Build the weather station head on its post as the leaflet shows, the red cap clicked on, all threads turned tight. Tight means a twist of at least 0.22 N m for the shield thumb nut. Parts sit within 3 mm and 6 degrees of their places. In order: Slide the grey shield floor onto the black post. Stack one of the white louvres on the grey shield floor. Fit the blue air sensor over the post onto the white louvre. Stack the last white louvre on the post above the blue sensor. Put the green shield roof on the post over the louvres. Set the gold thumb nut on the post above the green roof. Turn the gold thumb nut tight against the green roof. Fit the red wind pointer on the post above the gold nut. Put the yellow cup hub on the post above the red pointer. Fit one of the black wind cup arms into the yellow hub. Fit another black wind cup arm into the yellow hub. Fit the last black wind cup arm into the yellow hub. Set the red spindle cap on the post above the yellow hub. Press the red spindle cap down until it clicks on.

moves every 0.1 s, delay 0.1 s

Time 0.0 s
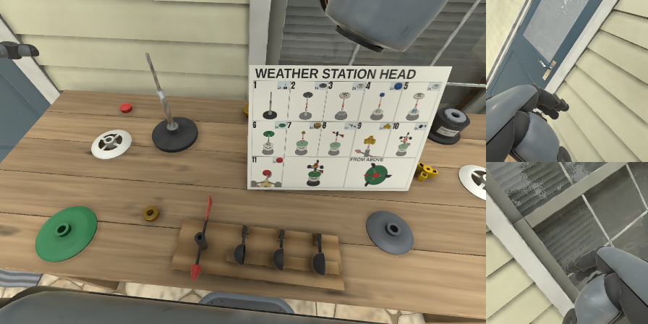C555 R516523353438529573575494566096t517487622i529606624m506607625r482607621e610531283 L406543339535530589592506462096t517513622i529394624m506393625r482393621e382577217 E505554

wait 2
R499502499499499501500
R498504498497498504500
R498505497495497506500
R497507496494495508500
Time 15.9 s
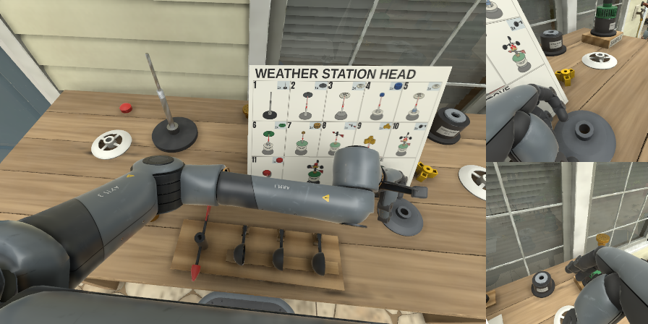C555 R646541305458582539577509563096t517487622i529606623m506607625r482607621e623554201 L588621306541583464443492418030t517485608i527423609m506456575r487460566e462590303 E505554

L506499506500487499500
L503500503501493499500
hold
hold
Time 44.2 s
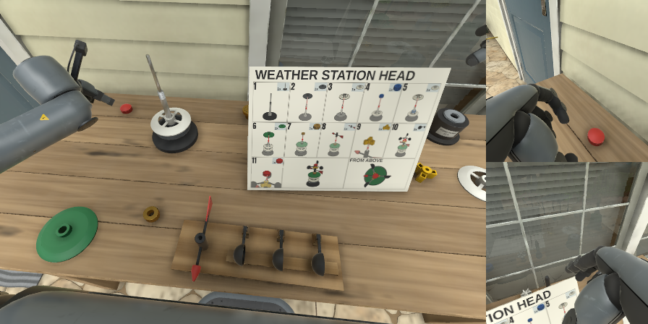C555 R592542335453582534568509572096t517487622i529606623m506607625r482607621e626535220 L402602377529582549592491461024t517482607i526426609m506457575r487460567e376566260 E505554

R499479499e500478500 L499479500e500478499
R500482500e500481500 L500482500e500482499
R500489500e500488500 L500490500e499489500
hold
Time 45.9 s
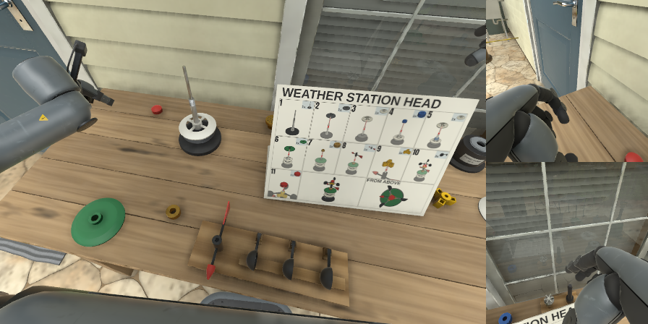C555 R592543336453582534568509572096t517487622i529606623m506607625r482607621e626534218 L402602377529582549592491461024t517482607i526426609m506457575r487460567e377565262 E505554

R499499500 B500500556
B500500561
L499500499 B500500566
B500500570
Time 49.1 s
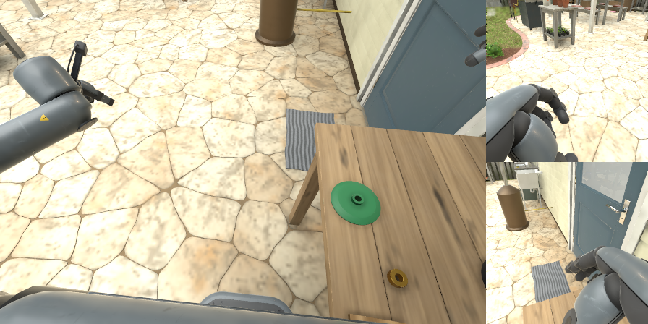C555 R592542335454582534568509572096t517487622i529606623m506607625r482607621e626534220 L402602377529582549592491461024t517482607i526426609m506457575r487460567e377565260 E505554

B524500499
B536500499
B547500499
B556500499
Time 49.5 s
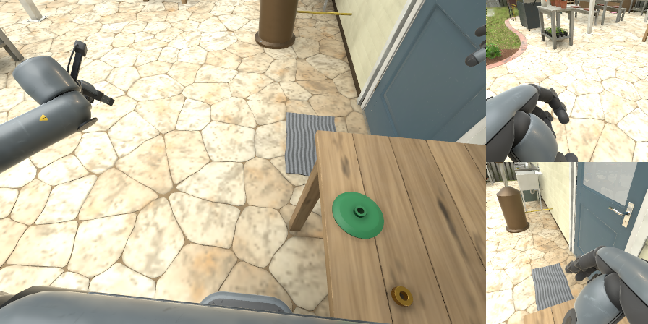C554 R592542336454582534568509572096t517487622i529606623m506607625r482607621e626534218 L402602378529582550592491461024t517482607i526426609m506457575r487460567e376565258 E505554

B561500499
B563500500
B563500500
B561500500
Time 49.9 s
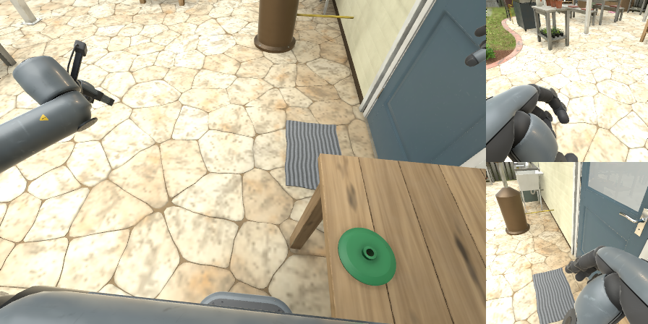C555 R592543335453582534568509572096t517487622i529606623m506607625r482607621e626534216 L402602377529582549592491461024t517482607i526426609m506457575r487460567e376565256 E505554

R500499499 B556500500
B548500500
B537500500
B526500500
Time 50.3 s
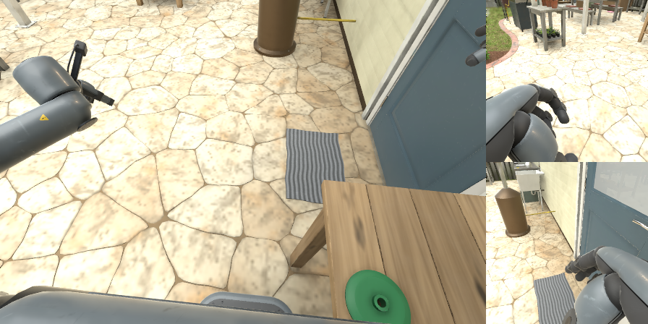C555 R592543335453582533568509572096t517487622i529606623m506607625r482607621e626534219 L402602377529582549592491461024t517482607i526426609m506457575r487460567e376565259 E505554

B513500500
B503500495
B499500484
B499500468
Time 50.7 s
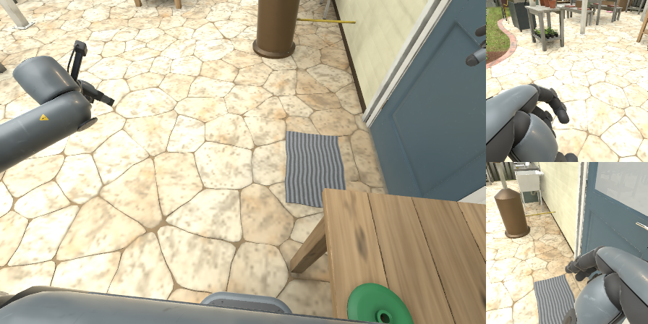C555 R592542335454582534568509572096t517487622i529606623m506607625r482607621e626534220 L402602377529582549592491461024t517482607i526426609m506457575r487460567e376565259 E505554

R502501500 L502500501 B500500452
R503502501 L503500503 B500500440
R502501500500501500500 B500500432
R501499498 L501499500 B500500429
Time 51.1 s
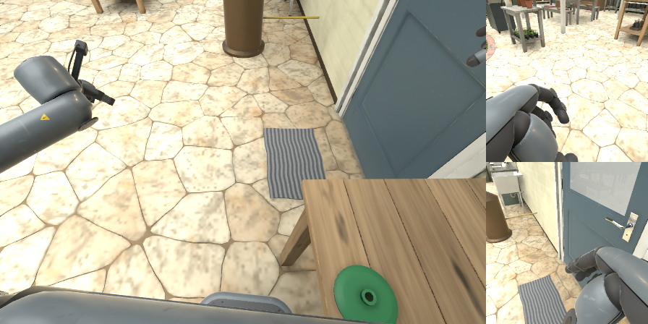C555 R592543335454582534569509572096t517487622i529606623m506607625r482607621e626534223 L403602378529582549592491461024t517482607i526426609m506457575r487460567e375565257 E505554

B500500429
B500500432
B500500439
B500500450
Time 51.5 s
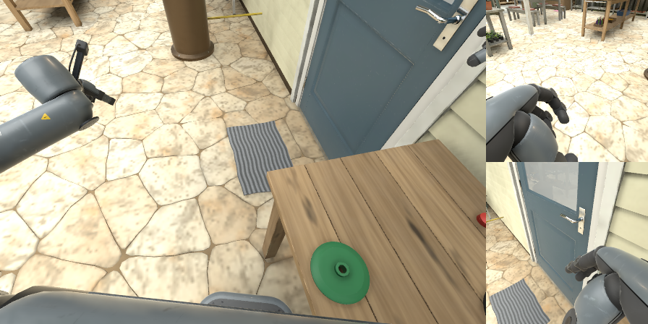C555 R592542335454582534569509572096t517487622i529606623m506607625r482607621e626534220 L403602378529582549592491461024t517482607i526426609m506457575r487460567e377565261 E505554

R499500500 L500500499 B500500464
L499500498 B500500479
R498500501 L498500499
R498500501500499500500 L497500499
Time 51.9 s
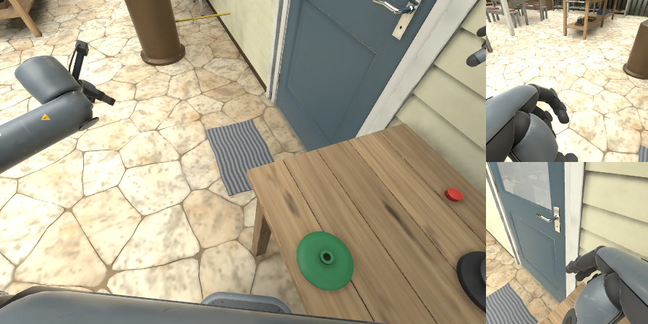C555 R592543335454582534569509572096t517487622i529606623m506607625r482607621e626534220 L403602378529582549592491461024t517482607i526426609m506457575r487460567e376565260 E505554

hold
L500500500
hold
hold
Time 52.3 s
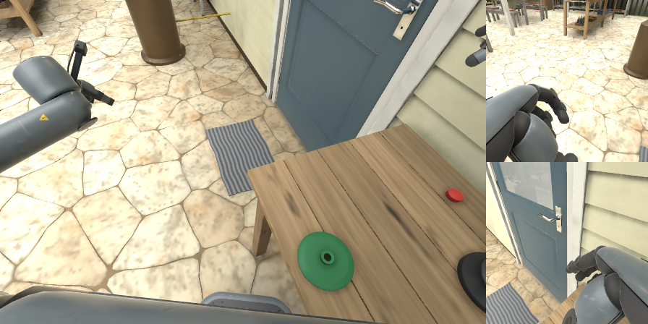C555 R592543335454582534568509572096t517487622i529606623m506607625r482607621e626534220 L402602377529582549592491461024t517482607i526426609m506457575r487460567e376565260 E505554

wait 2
E490499
E468496
E439492
E408488
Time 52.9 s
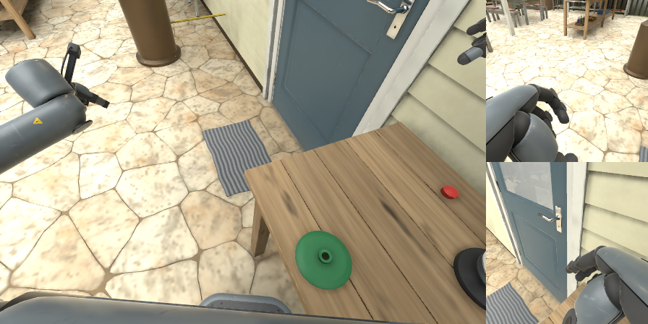C554 R588543339452582532565509575096t517487622i529606623m506607625r482607621e627534225 L396602373527582550593491465024t517482607i526426609m506457575r487460567e375565255 E503554

E381484
E359481
E345479
E339478
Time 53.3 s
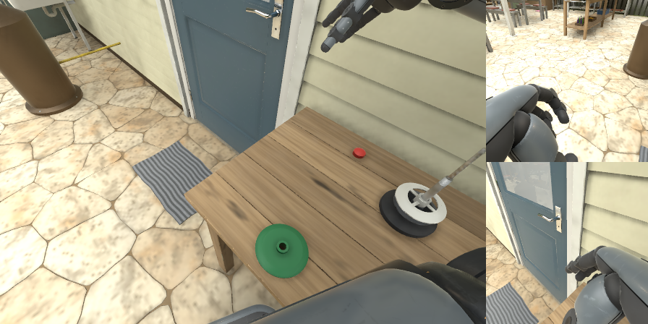C551 R531544366443582507525509596096t517487622i529606623m506607625r482607621e617535281 L344603311502582557599491510024t517482607i526426609m506457575r487460567e378566196 E476551

E341479
E353480
E372483
E398487
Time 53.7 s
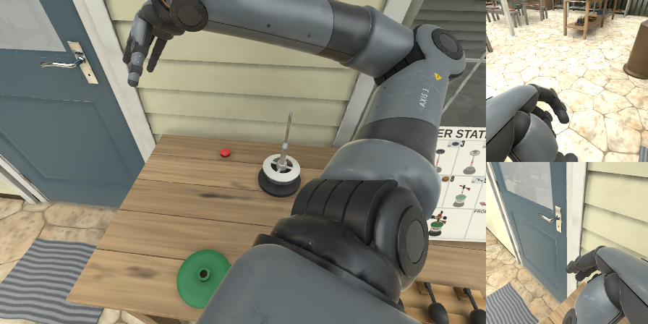C545 R439546353451582470458509590096t517487622i529606623m506607625r482607621e558537342 L329605193465582545570491571024t517482607i526426609m506457575r487460567e428568125 E437545

E430491
hold
hold
hold
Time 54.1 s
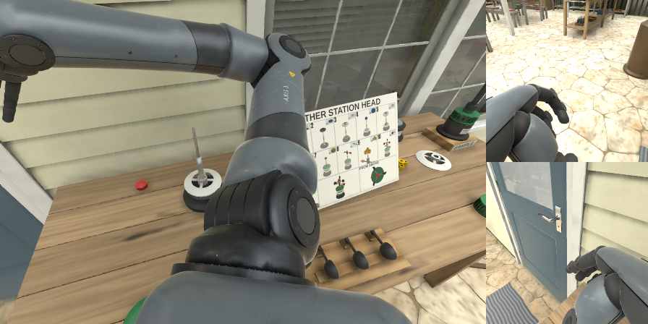C543 R399547323465582454429509570096t517487622i529606623m506607625r482607621e514538355 L353606134451582530540491591024t517482607i526426609m506457575r487460567e470569106 E416542

hold
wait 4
Rm500487500r500495501
Rm500461491r502473499
Ri500499500m500443469r505441478
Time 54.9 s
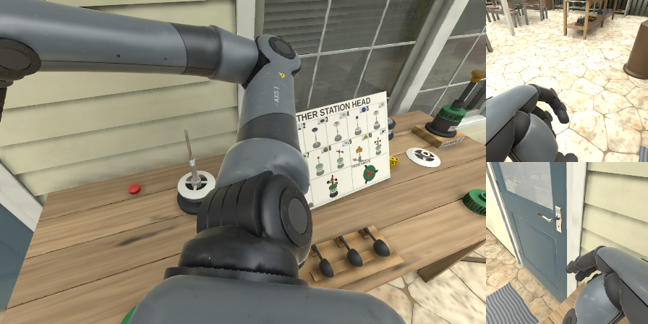C543 R397547321466582453427509568096t517487622i529606623m506605625r482606621e512538355 L355606131451582529538491592024t517482607i526426609m506457575r487460567e472569105 E415542

Rm500452455r504440453
Rm500475460r502463448
hold
Rr500499490
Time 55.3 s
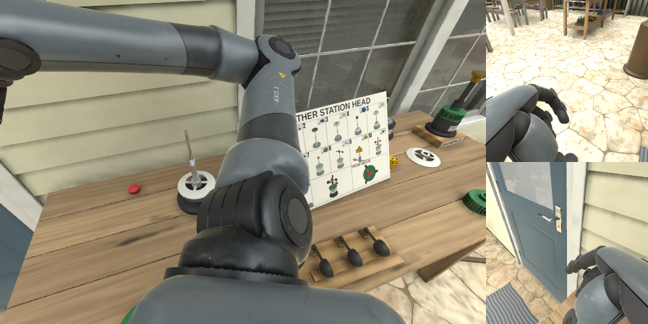C543 R397547321466582453427509568071t517487622i529605624m506545583r487540580e512538355 L355606131451582529538491592024t517482607i526426609m506457575r487460567e472569105 E415542

Rr500500496
R500498500m500500499r500500498 L500498500
R500493500e500493500 L500493500e500493500
R500484500e500484500 L500484500e500484500
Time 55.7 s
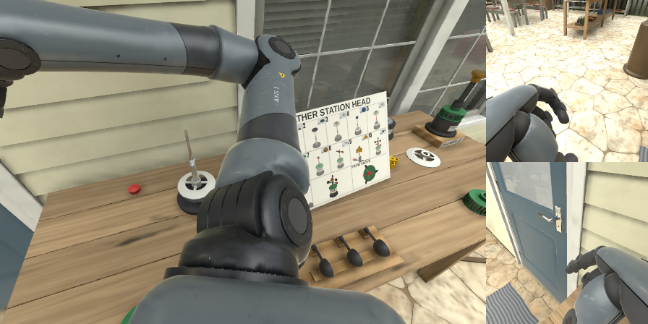C543 R397547321466582453428509568071t517487622i529605624m506544576r487540568e512538355 L355606131451582529538491592024t517482607i526426609m506457575r487460567e472569105 E415542

R500478500e500479500 L500477500e500478500
R501476500e499478500 L501476500e500478500
R501477500e500478500 L501477500e500478500
R500482500e501479500 L500483500e500480500
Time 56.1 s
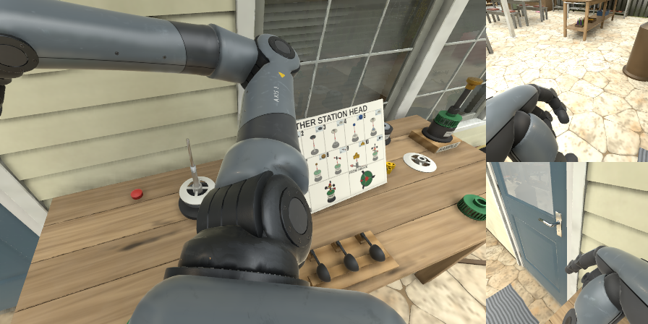C543 R397546321466582453427509568071t517487622i529605624m506544575r487540567e512538355 L355605131451582529539491592024t517482607i526426609m506457575r487460567e472569105 E415542

R500491500e501487500 L500491500e500488500
hold
hold
hold
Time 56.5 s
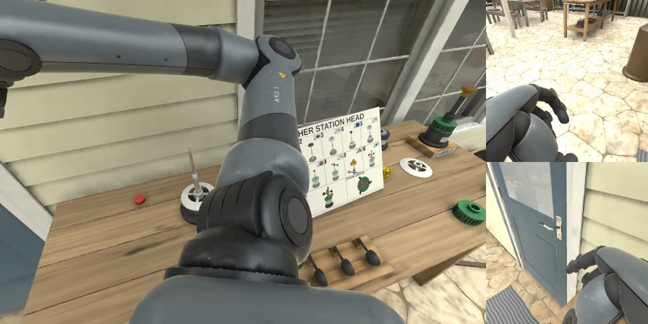C543 R397547321466582454427509568071t517487622i529605624m506544575r487540567e512538355 L355606131451582529538491592024t517482607i526426609m506457575r487460567e472569105 E415542

hold
R512502509500506500500t500501500i500497501
R524504520500511500500t500506502i499488502
R533500528500511500500t500512502i499484499
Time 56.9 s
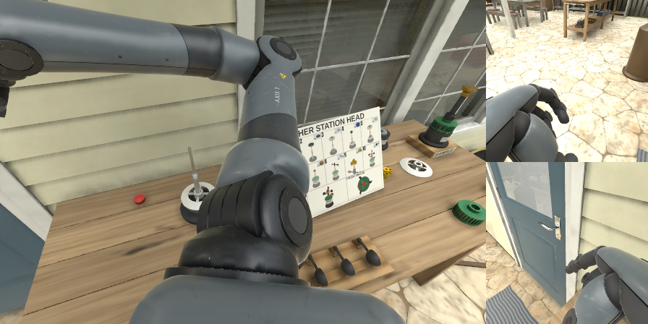C543 R399547322465582455430509571071t517487622i529605624m506544575r487540567e514540355 L355606131451582529538491592024t517482607i526426609m506457575r487460567e473569105 E415542

R536493532500509500500t500514501i499486497
R538489533500507500500t500511499
R539488534500505500500t500508495i500497496e523525493
R541491534500504500500t500507498i500494497e523526491
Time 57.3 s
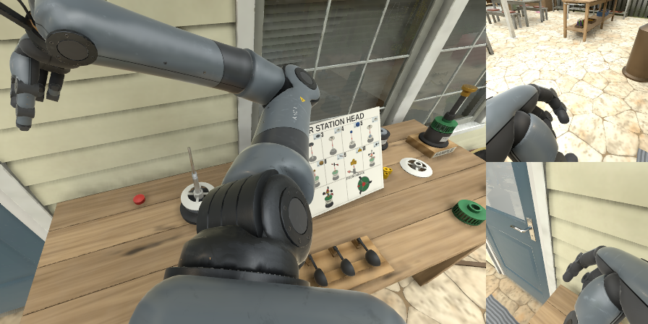C543 R413545335458581460441509580047t517502624i527587622m506544575r487540567e524552354 L355606131451582529539491592024t517482607i526426609m506457575r487460567e472569105 E415542

R543496534500504499500t500514502i499485496m500500498r500501498e523525489
R544500534500505499500t500499499i500501499m500499500r500501500e522525487 L500499500
R543504534501506500500t500501498i500501500e523525484
R542509534501507500500t501507497i500496500m500500498r500500499
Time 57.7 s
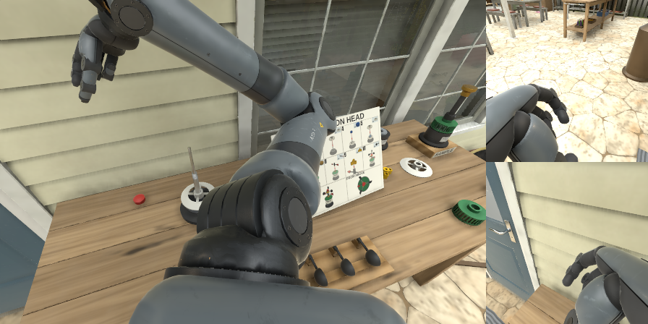C543 R432543350455581463447509584032t517512623i526577618m506544574r487541565e535564349 L355606131451582529538491592024t517482607i526426609m506457575r487460567e472569105 E415542

R542512533500507499500t500498497i500503500m500501500r500499501
R541515532500508499500i501505500
R540518532500510500500t499493498m500500502
R539521532500511500500
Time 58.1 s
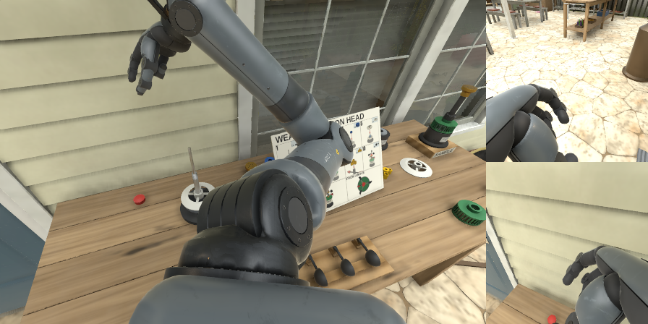C543 R450549365451581469457508590036t517510619i527582619m506544574r487540566e544575341 L355606131451582529538491592024t517482607i526426609m506457575r487460567e472569105 E415542

R538523531500512499500
R537524530500513499500e518514475
R536526530501514500500
R535529530501516500500
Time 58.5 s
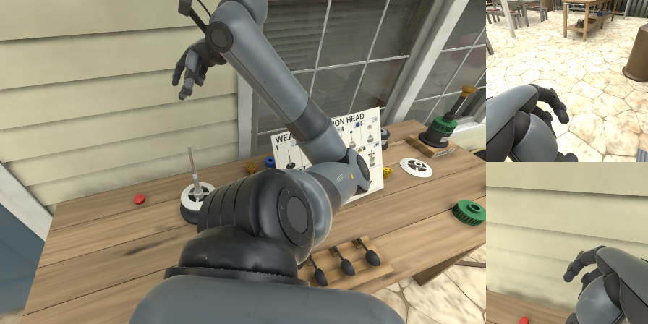C543 R467558379446581478473509596041t517507618i527585619m506544575r487540567e552583330 L355606131451582529538491592024t517482607i526426609m506457575r487460567e472569105 E415542

R533530530500517500500
R531531529500518500500
R529532528500519499500
R526532526500519499500
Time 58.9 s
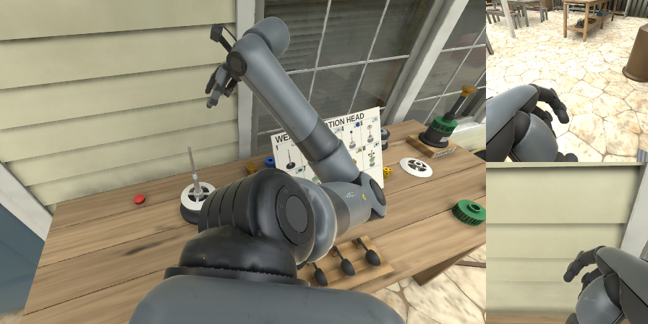C543 R481571392442581492498508600041t517507618i527585619m506544575r487540567e556590319 L355606131451582529538491592024t517482607i526426609m506457575r487460567e472569105 E415542

R523531523501519500500
R521529521501519500500
R519529520500520500500
R517528518500519500500
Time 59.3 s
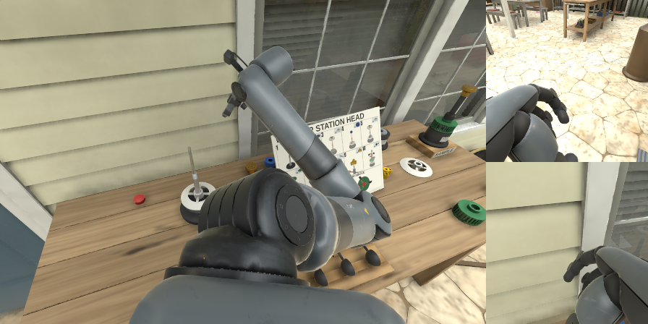C543 R492585403443581509526508596041t517507618i527585619m506544575r487540567e556595312 L355606131451582529538491592024t517482607i526426609m506457575r487460567e472569105 E415542

R515528517500519500500
R514527515500519499500
R513526514501519499500e493509497
R512525512501519500500
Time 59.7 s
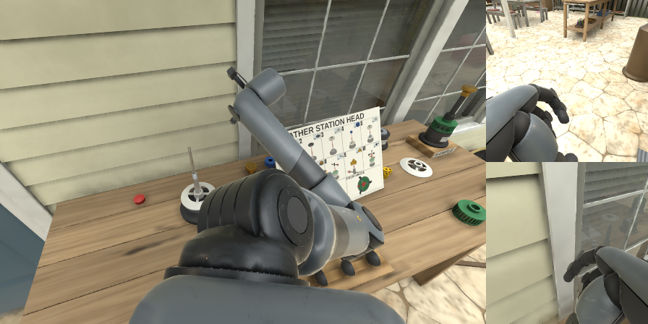C543 R500597411448582524552509585041t517507618i527585619m506544575r487540567e553600310 L355606131451582529538491592024t517482607i526426609m506457575r487460567e472569105 E415542

R512525511500519500500
R511525510500519500500
R510524508500519500500
R510524506500519499500
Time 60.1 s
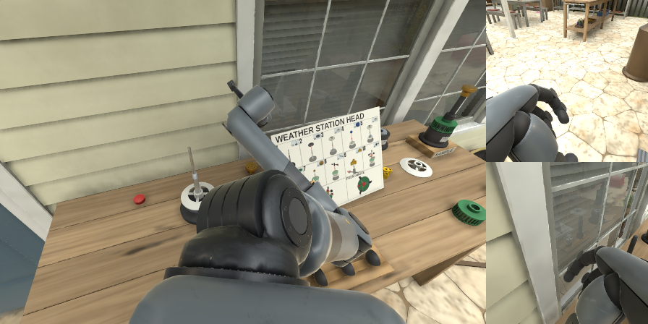C543 R505607416455581537572508569041t517507618i527585619m506544575r487540567e548605309 L355606131451582529538491592024t517482607i526426609m506457575r487460567e472569105 E415542

R510524505500519499500e487509503
R510523505500519500500e487508503
R510522504500519500500e485508504
R510523501500519500500e484509503
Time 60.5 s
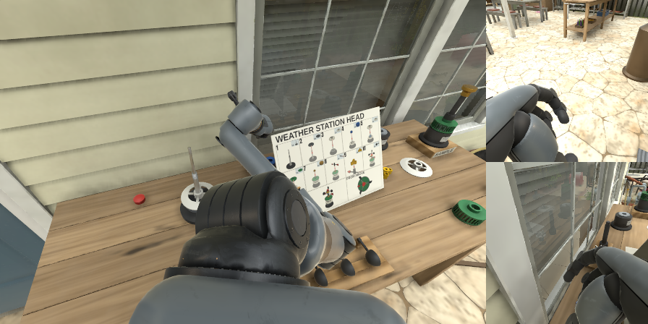C543 R510617419468582548588508546041t517507618i527585619m506544575r487540567e542609310 L355606131451582529538491592024t517482607i526426609m506457575r487460567e472569105 E415542

R511522500500519500500e485509503
R511522499500519499500e485508503
R512522499500519499500e484507503
R512523497500519500500e484507503
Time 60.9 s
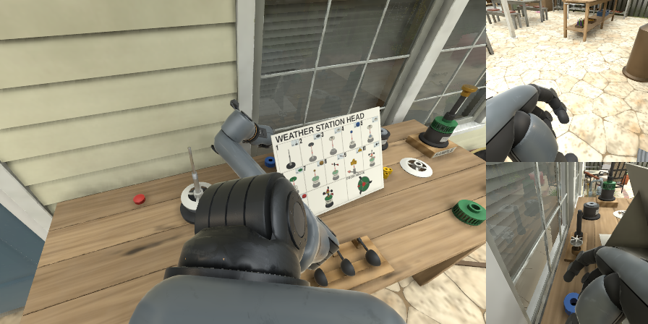C543 R515627420482582555598508519041t517507618i527585619m506544575r487540567e536613312 L355606131451582529538491592024t517482607i526426609m506457575r487460567e472569105 E415542

R512524496500519500500e484506503
R513524496500519500500e484505504
R513523496500519499500e484505505
R511524496500519499500e483504507
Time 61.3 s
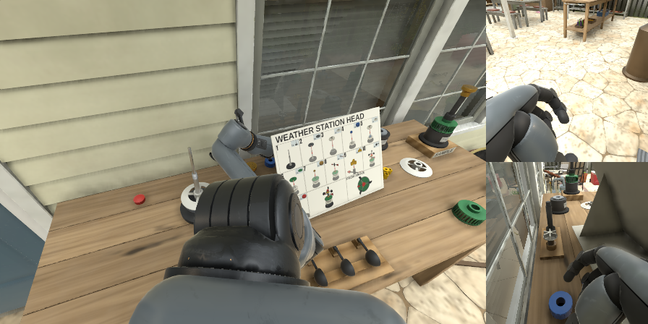C543 R521639418501582558599508487041t517507618i527585619m506544575r487540567e529616313 L355606131451582529538491592024t517482607i526426609m506457575r487460567e472569105 E415542

R508524496500518500500
R505523497500514500500
R503521499500509500500
R501512500
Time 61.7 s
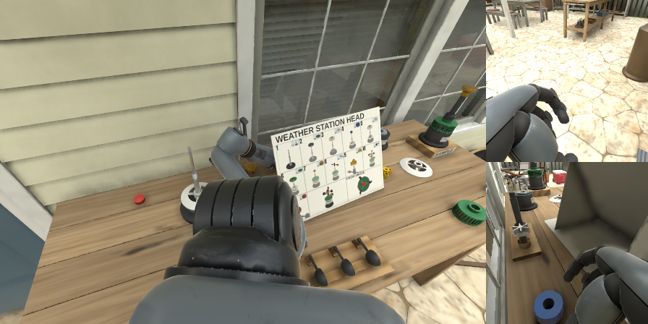C543 R526649416516582555592507462041t517507618i527585619m506544575r487540567e521617315 L355606131451582529538491592024t517482607i526426609m506457575r487460567e472569105 E415542

hold
hold
hold
hold
R505504506500498500500t500504495i500497496
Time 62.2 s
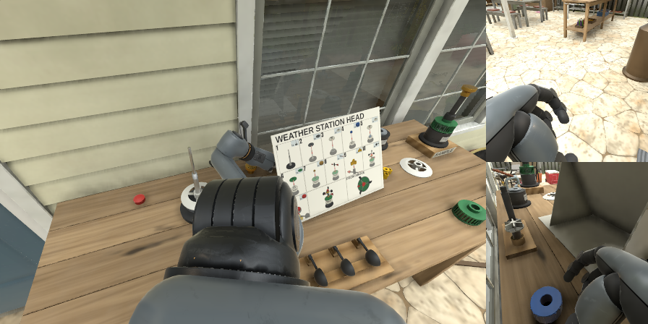C543 R526652416518582555591507459041t517507618i527585619m506544575r487540567e520617316 L355606131451582529538491592024t517482607i526426609m506457575r487460567e472569105 E415542

R509508513500496500500t500508500i499492499m500500499r500500499
R510512514499496499500t500501498i500498498m500500499r500501500
R507514511499497500500t501504500i500496500r500500499
R503513507500498500500t501513497i499488496m500500498r500500498
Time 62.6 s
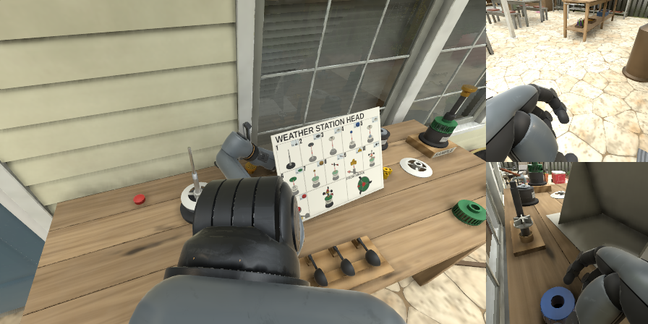C543 R529656421516582555593506464034t517512616i527581617m506544574r487540567e521616318 L355606131451582529538491592024t517482607i526426609m506457575r487460567e472569105 E415542

R501510503t500501499i500500499m500500501r500499500
Rt500507499i499494498m500500499r500500499
Rt500509498i499492498m500500497r500500497
Ri499490497m500500497r500500497
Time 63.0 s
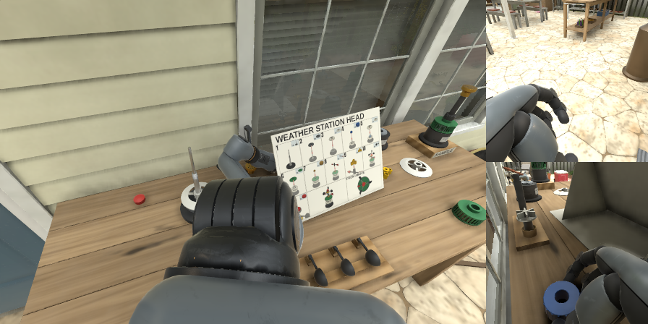C543 R530660422515582555593506465025t517517615i526575615m506544574r487540565e520616319 L355606131451582529538491592024t517482607i526426609m506457575r487460567e473569105 E415542

R501501500t501507498i500493498m500500497r500500497
Rt501505498i500495498m500500497r500500497
Rt501504498i500497498m500500497
Rm500500497r500500497
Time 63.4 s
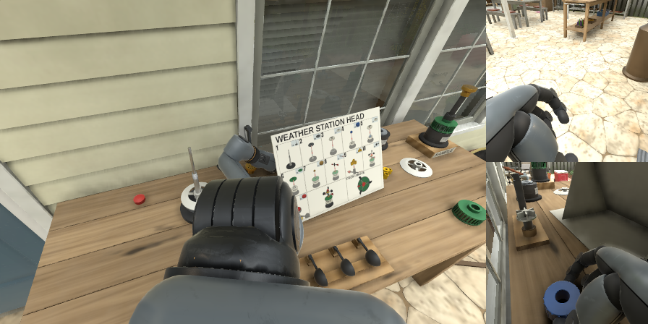C543 R530660422515582555593507465024t517518614i526574614m506544569r487540561e520616319 L355606131451582529538491592024t517482607i526426609m506457575r487460567e472569105 E415542

Rt500504499m500500497r500501497
Rt500503499m500500497
Ri500497499m500500497r500501498
Rr500501499
Rm500501498r500501499
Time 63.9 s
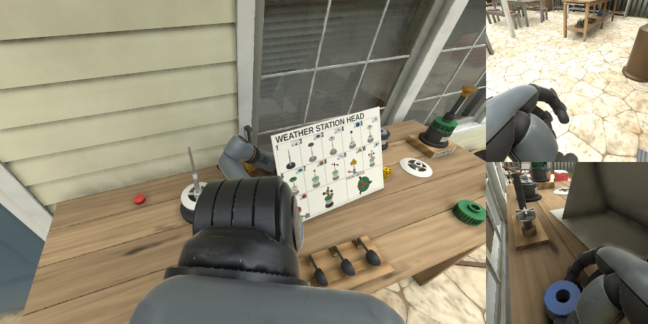C543 R530660422515582555593506465024t517518613i526574613m506544565r487541558e520616319 L355606131451582529538491592024t517482607i526426609m506457575r487460567e472569105 E415542

Rt501503499r500501499
R499499501r500501499
hold
hold
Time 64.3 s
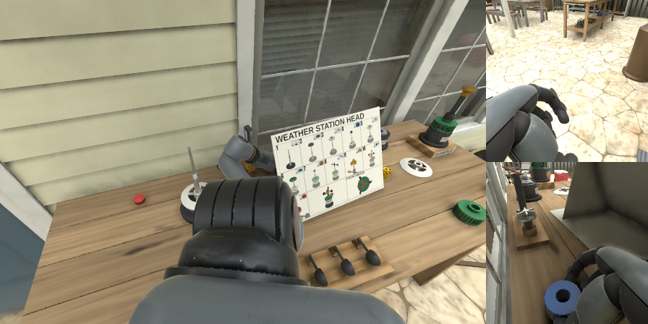C543 R530660423515582555593507465025t517518612i526574613m506545563r486542556e520616319 L355606131451582529538491592024t517482607i526426609m506457575r487460567e472569105 E415542

Ri500497498
hold
hold
hold
Rt501504499
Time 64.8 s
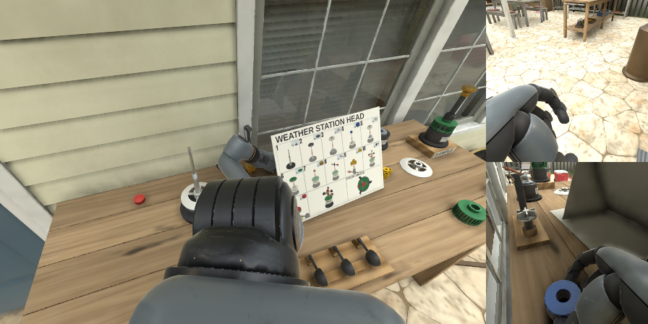C543 R529660423515582555593506465025t517518612i526574612m506545563r486543556e520616319 L355606131451582529538491592024t517482607i526426609m506457575r487460567e472569105 E415542

hold
hold
R500499500t500502500i500499500
R500498500t500499500i500499500
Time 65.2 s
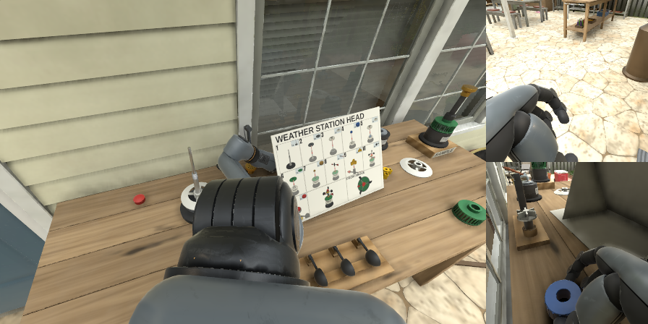C543 R530660423515582555593506465025t518518612i526574612m506545563r486543556e520616319 L355606131451582529538491592024t517482607i526426609m506457575r487460567e472569105 E415542

Rt500499502i500501502
Rt500499502i500501502
Ri500501502
Rt500500501
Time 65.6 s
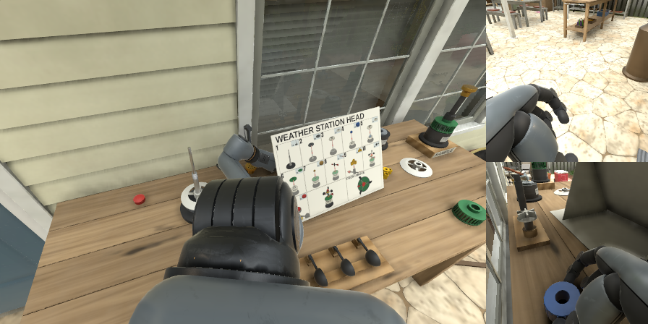C543 R530659423515582555593506465027t517517614i526576614m506545563r486543556e520616319 L355606131451582529538491592024t517482607i526426609m506457575r487460567e472569105 E415542

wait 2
Rt500495499i501505500m500499512r500498510
Rt500498499i500501499m500499510r500498509
Rt500496499i500503500m500500510r500498509
Rt500502499i500498499m500500502r500500502
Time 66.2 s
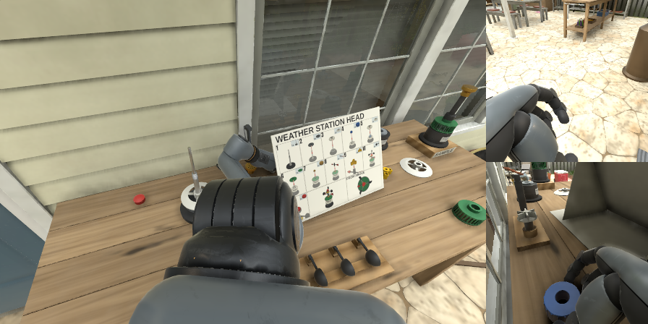C543 R530659423515582555593506465030t517514614i527578614m506544573r487540564e520616319 L355606131451582529538491592024t517482607i526426609m506457575r487460567e472569105 E415542

Rt500498498i500503499m500500502r500500502
hold
Rr500500501
Rt500503496i500496496
Rt500504496
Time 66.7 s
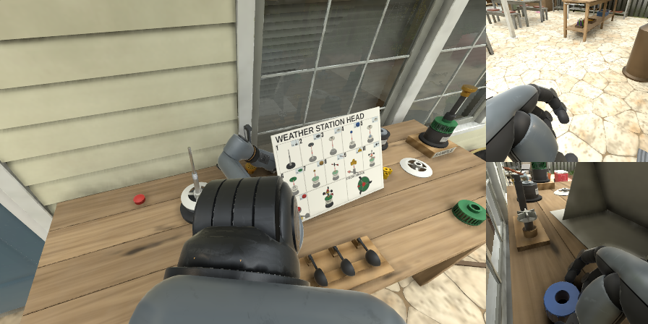C543 R530659423515582555593506465033t517512612i527581613m506544575r487540567e520616319 L355606131451582529538491592024t517482607i526426609m506457575r487460567e472569105 E415542

Ri500495497
Rt500503499i500496499
Rt500506500i499495500
Rt500505500i499495500
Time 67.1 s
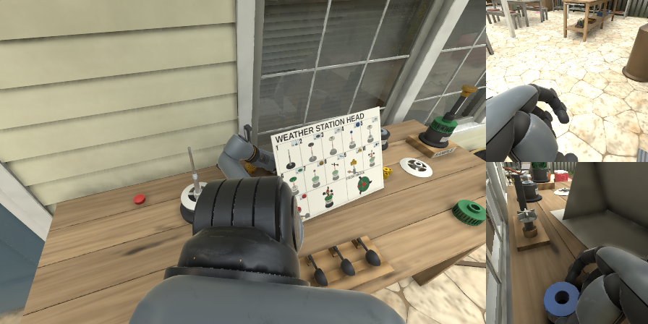C543 R530659423515582555593506465026t517517608i527575609m506544575r487540567e520616319 L355606131451582529538491592024t517482607i526426609m506457575r487460567e472569105 E415542

Rt500500499i500499500
Rt501502499i500497498m500500499r500500499
Rt501505498i500494497m500500497r500500497
Rt501508498i500493497
